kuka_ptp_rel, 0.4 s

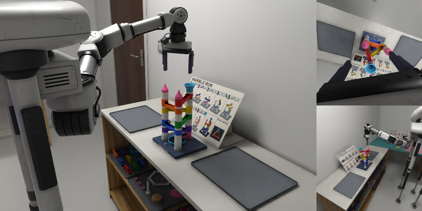R joints -62 114 80 77 69 104 135, 764 186 408, 1 1 -100, -42 91 0, 110. Torso joints 663. Base. Camera 47 -677 662, 54 76 -35, 81 -58 -2

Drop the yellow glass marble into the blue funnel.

PTP_REL {A1 -2.54, A2 0.08, A3 -1.38, A4 4.26, A5 -0.95, A6 -0.35, A7 -2.08}
